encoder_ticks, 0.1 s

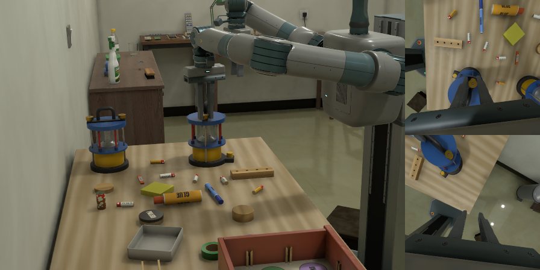R joints 130 63 -99 134 -59 96 62, 383 -300 267, 0 0 -100, 16 -99 0, 35. L joints 103 9 -91 89 103 -92 -5, 583 -53 183, 0 0 -100, 100 10 0, 25. Torso joints 616. Base. Camera 1108 1728 688, -26 -92 -30, -96 28 -3
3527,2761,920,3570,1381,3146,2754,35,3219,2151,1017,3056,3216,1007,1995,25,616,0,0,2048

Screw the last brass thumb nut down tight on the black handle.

3527,2761,920,3570,1381,3146,2754,35,3216,2150,1022,3055,3214,1002,1944,12,616,0,0,2048
